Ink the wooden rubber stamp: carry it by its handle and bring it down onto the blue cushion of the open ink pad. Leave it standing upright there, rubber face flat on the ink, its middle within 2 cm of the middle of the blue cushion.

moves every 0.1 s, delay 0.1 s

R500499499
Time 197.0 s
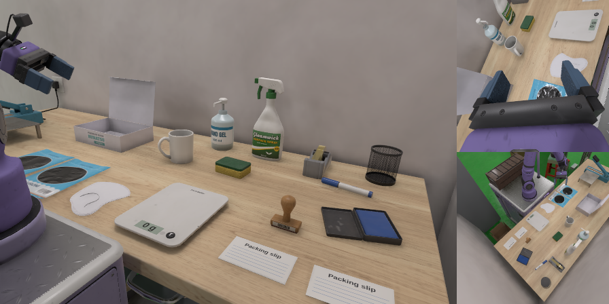C520 R399526434585552510499520402094e387417374

R502499501
R506500505
R512500510500499500500
R519500515499498501500
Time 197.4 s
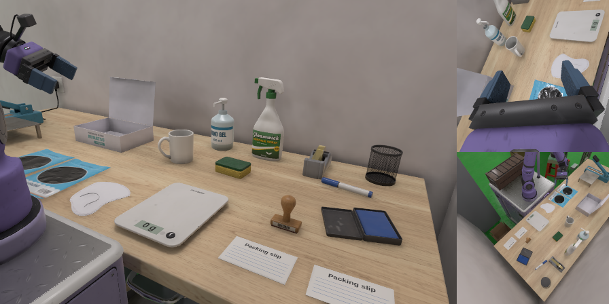C520 R401526436585552510500520402094e388417375

R528501519499497501500
R535502522499496501500
R541503523498495501500
R546504522498494501500
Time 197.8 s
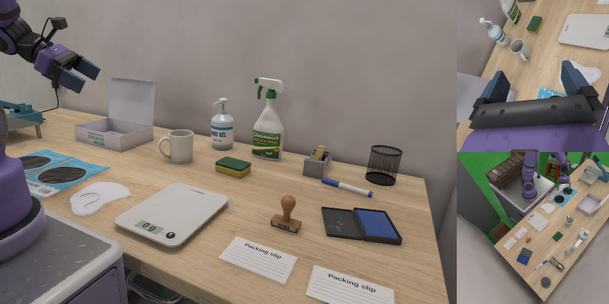C520 R414527445583554513504518402094e390417377

R548505517498493502500
R550505513498493502500
R550506508498493502500
R550508504497492502496
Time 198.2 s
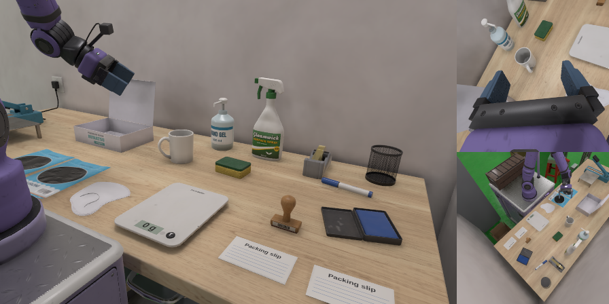C520 R436530452580557519513514402094e395417380

R550509498497492502500
R550509494497492502497
R549510489497492502500
R547511485497492502497
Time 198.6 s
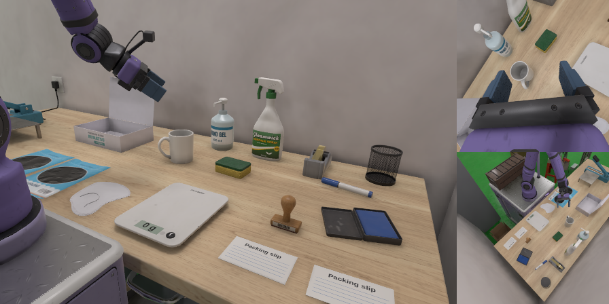C520 R461535450575562526525510404087e402418382

R548512481497492502500
R546512479497491502497
R543513476497492503500
R540514473496492503500
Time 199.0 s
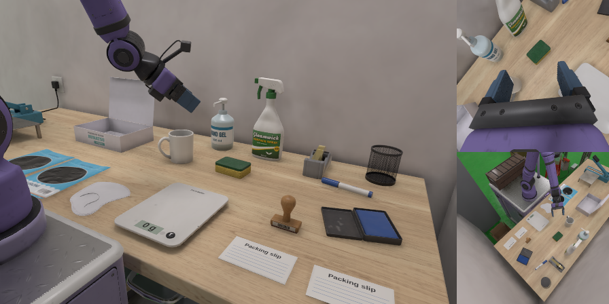C520 R479540443569565531536507407081e408419384

R531510477497493502497
R518506485498496501500
R511503490499498500500
R509503492499498500500
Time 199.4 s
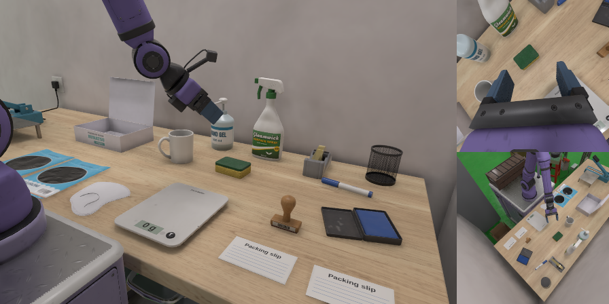C520 R490545434564569534543504410078e417420384

R508503491499498500500
R508502491500498500500
R509502491500498501500
R510503491499498501496
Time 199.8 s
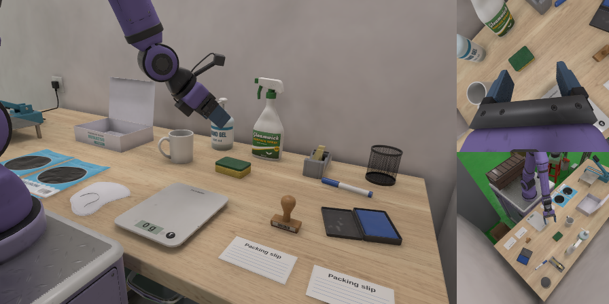C520 R495547430562570535546504411078e422421383

R509503491499498500500
R508503490499498500500
R508503489499498500500
R508503490499498501500e524502478
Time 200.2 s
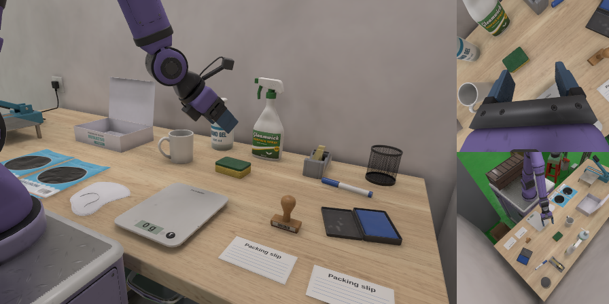C520 R499548427561571536548503412074e428421379

R509503490500498501500e524503477
R509503489500498501500e522503479
R508503490499498500500e519504481
R509503489499498500497e519504480
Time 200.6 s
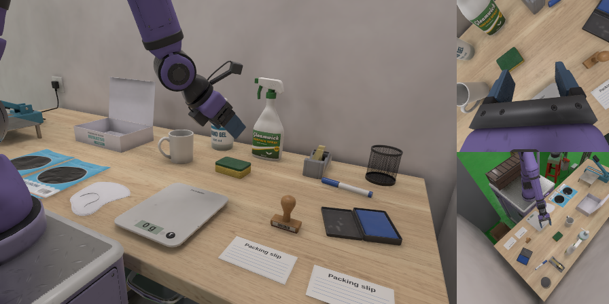C520 R503550423559572537551503414074e438422370

R511505486499498501500e522506476
R512506484499497501500e524507472
R513506483499497501500e524508470
R513506482499497501500e522509470
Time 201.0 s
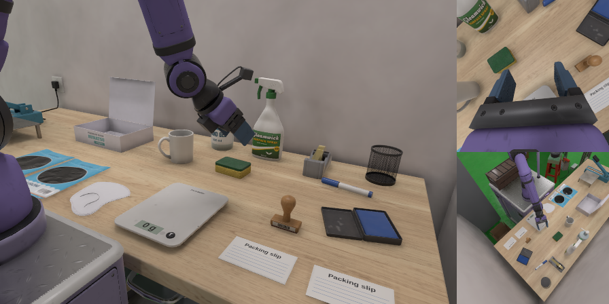C520 R508553417557573538554502416071e447424360

R514508479499497501500e523512466
R518510473498496501500e526516457
R521512469498496501500e526519451
R522514464499495501500e524522449
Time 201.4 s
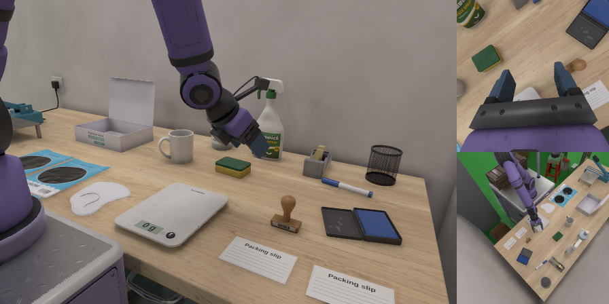C520 R517558405553575539559500419071e460432339

R523515461498495501500e520524448
R521514462498496501500e515522453
R516513467499497501500e510520461
R513510473e507517469
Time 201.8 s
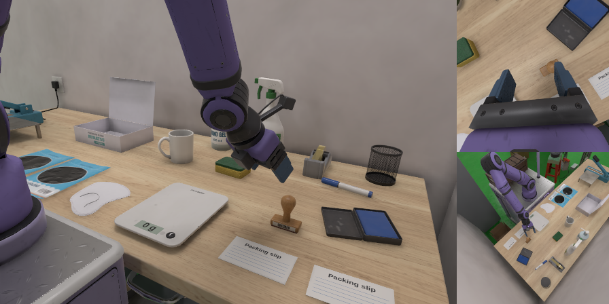C520 R525564391549577541564500423071e466439322

R509508479e505514475
R506505485e503510482
R503503490e501507488
Re500503494
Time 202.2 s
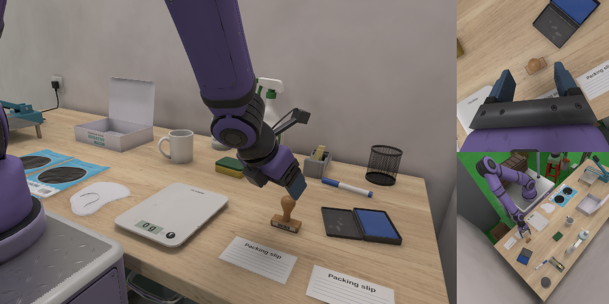C520 R529567382549577541564500423071e468446311

R499499498
hold
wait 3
R498498500
R497498500
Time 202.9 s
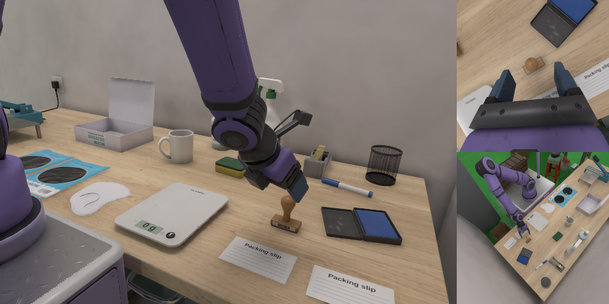C520 R530568382549577541564500423071e468447309

R497498500
R498498500
hold
hold
R500503502
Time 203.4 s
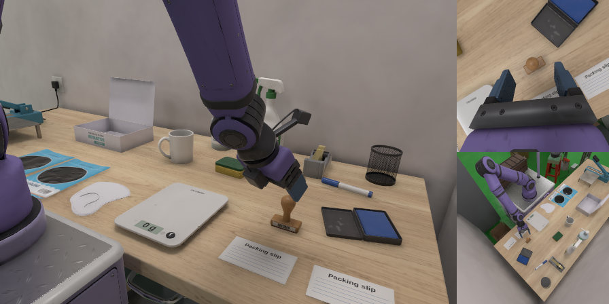C520 R529567382549577541564500423071e468446309

R502508504e511510498
R504514506e517518495
R506518508500500500494e522523494
R507520509e523526494
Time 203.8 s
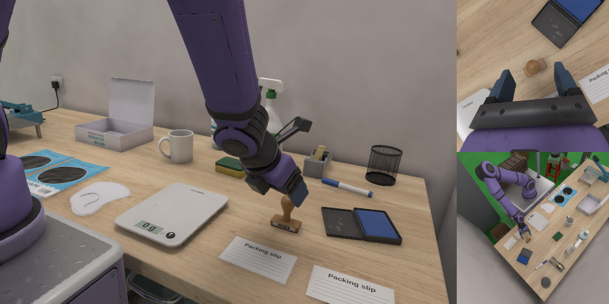C520 R531572384549577541564500424071e472451308

R507519508500500500489e521527493
R506516506e517525492
R505512505e513522491
R502508504e509517492
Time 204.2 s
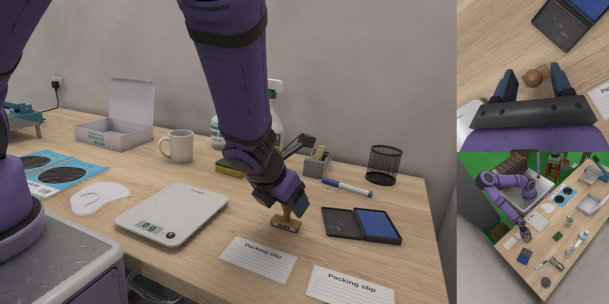C520 R535581387548577541565500424060e482462305

R501505502e506512494
Re503506497
hold
hold
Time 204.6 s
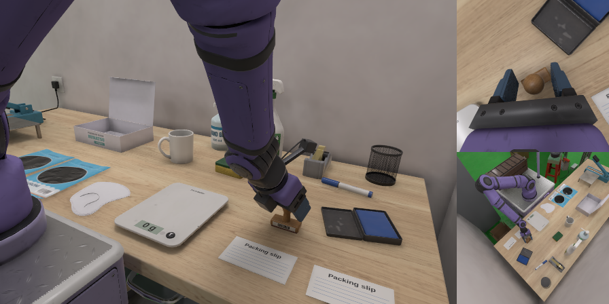C520 R535583388548577541565500424060e484467303

R499498499500500500460
R499499499500500500460
R498499500500500500460
R498499500500500500469
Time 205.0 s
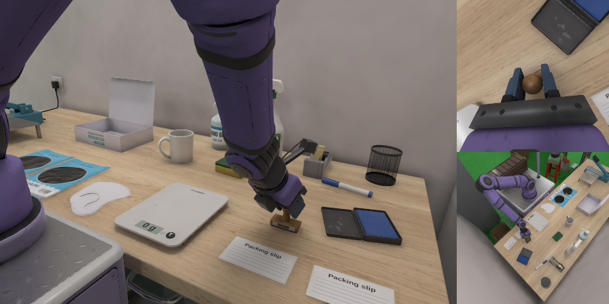C520 R535583388548577541565500424030e484467303

hold
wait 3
R499494500e498498499
R500489500500501500500e495495498
R503484500500503500500e493491500
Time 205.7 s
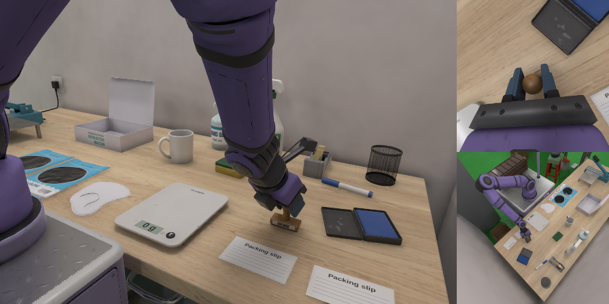C520 R536582388548577541564500423030e484467303

R507480499500506500500e492486505
R512480499500510500500
R516480499500513499500
R518484499500515499500
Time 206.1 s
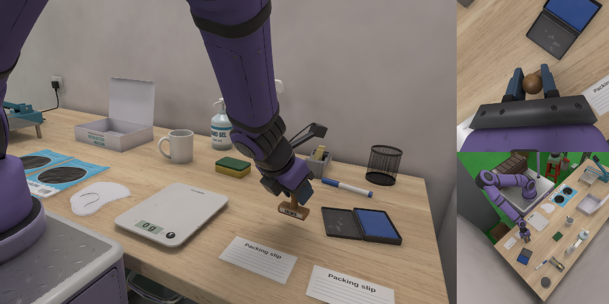C520 R540574388553578535555501416030e481461305

R520486499500517500500
R520488499500517500500
R520490499500517500500e503491525
R519493498500517500500e505494525
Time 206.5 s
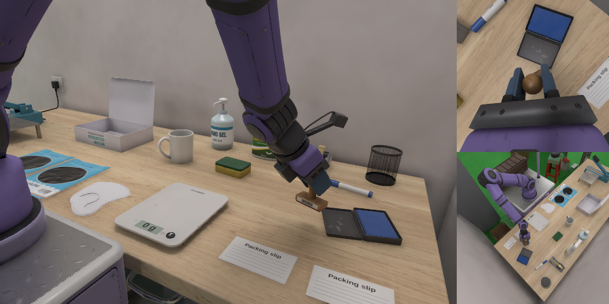C520 R550569387560578521532500405030e481456313

R518493499500518499500e506498521
R519494498500518499500e508502518
R518496498500517500500e509504517
R518497498500517500500e510506517
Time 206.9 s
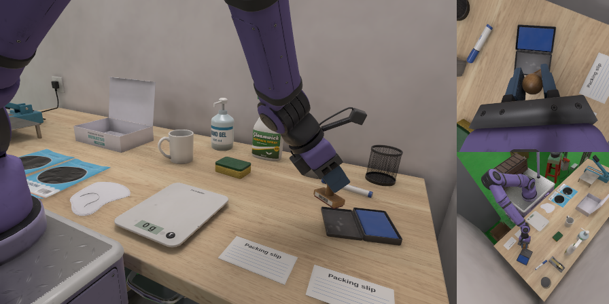C520 R559567387563577504506500400030e484455323

R519498499500518500500e511508516
R520499498500517500500
R519500498500517500500
R519501499500516499500
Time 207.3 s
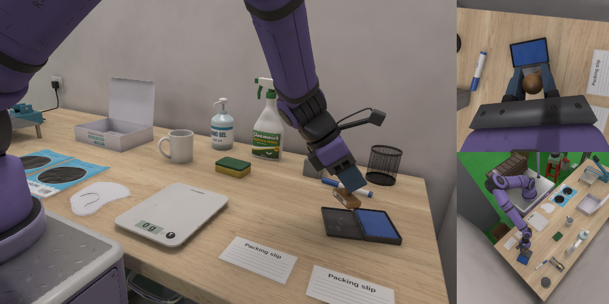C520 R569567386561578485476500403030e490460332

R519502499500515499500
R519504498500514500500e514517511
R517504499500512500500e513517509
R514505499500510500500e512516509
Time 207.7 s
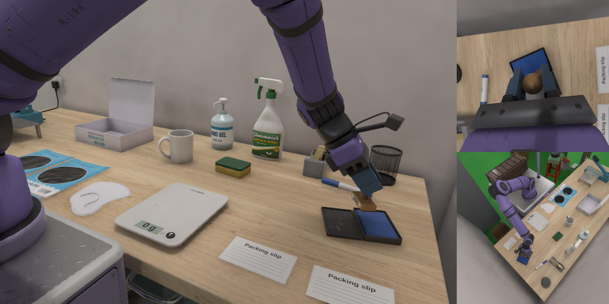C520 R578570385556578472456500410030e496467337

R511505500500507499500
R509505499500504499500
R505504500
R502501500500501500500
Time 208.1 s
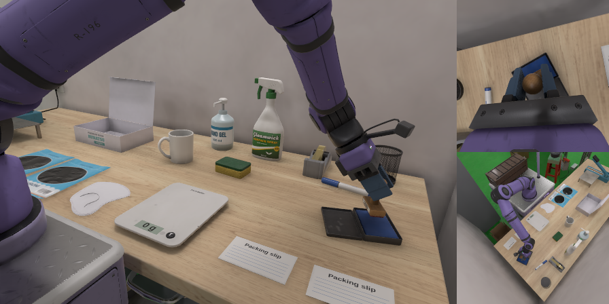C520 R583573385555577468449500414030e499471339

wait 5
R499498499
hold
R499498499
hold
hold
R501501499
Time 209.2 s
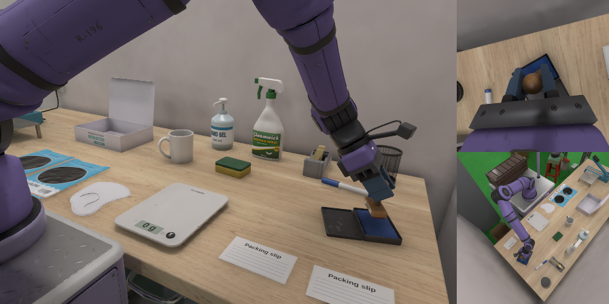C520 R583573385554577468449500414030e499471340

R503505499
R503509499
R503511499
R501510500
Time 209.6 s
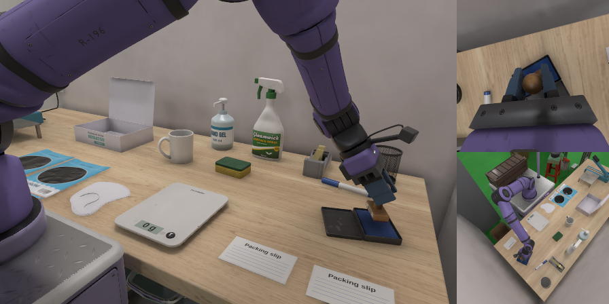C520 R585576385554577468449500414030e501475340

R500508500
R499504500500500499500e503506499
R499503499
hold
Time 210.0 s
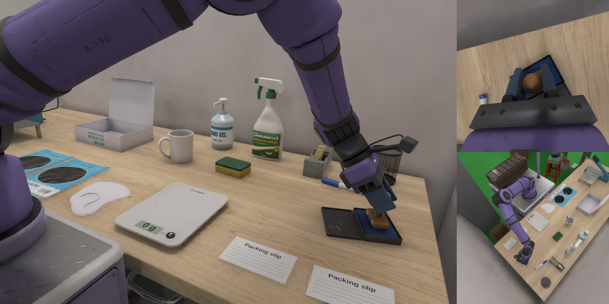C520 R585580385555577468449500414030e502477340

hold
R499500500500500500529
hold
hold
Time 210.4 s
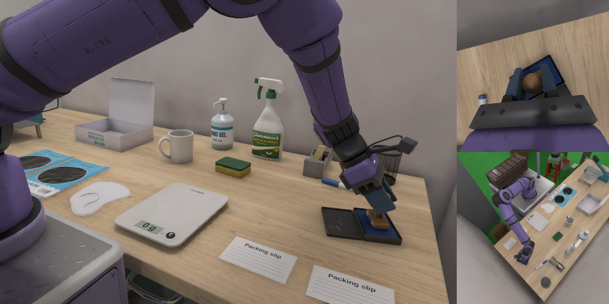C520 R585580385555577467449500414033e502477340

hold
R497496500500500500505
R495492501
R493486503500500500513
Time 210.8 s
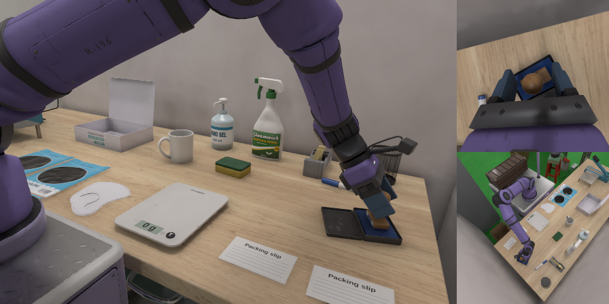C520 R585580385555577467449500414064e502477340

R490480505
R486473507500500500517e489482499
R483467508e486478498
R482464509e484475500
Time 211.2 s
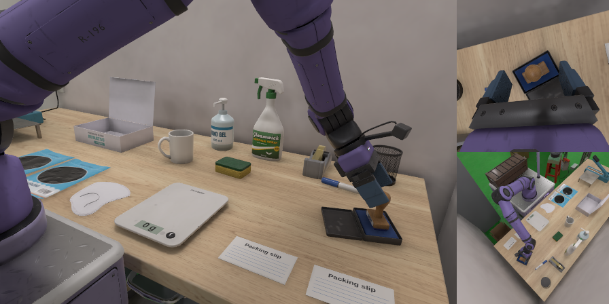C520 R581572387555577467449500414094e499471341

R482464509e483475501
R483468508e485479501
R487474506
R490481505
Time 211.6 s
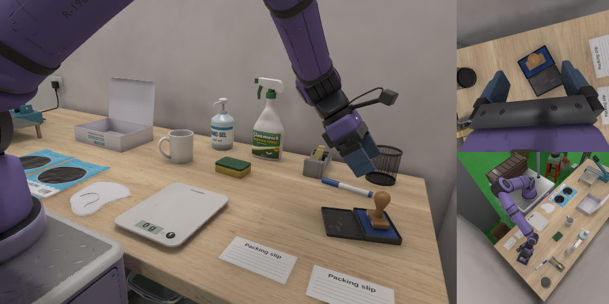C520 R574557391555577467449500414094e492460341

R493487503
R495492501
hold
hold
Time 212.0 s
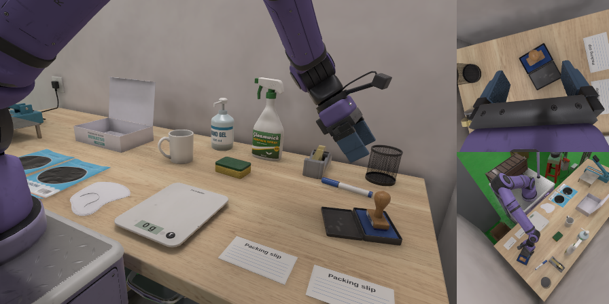C520 R571551393555577467449500414094e488456342

hold
hold
R499498500
hold
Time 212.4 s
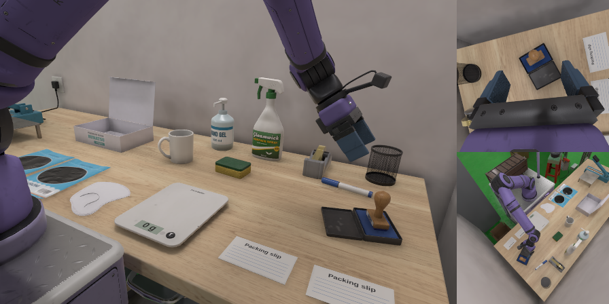C520 R571551393554577467449500414094e488456342

hold
hold
hold
hold
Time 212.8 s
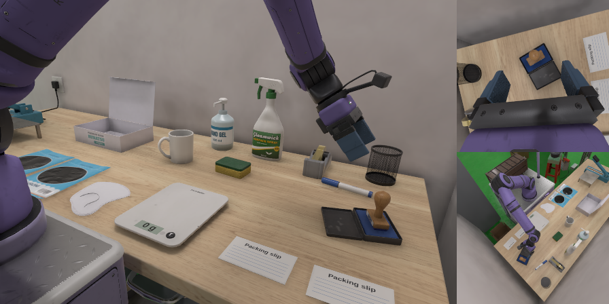C520 R571551393554577467449500414094e489456342

done
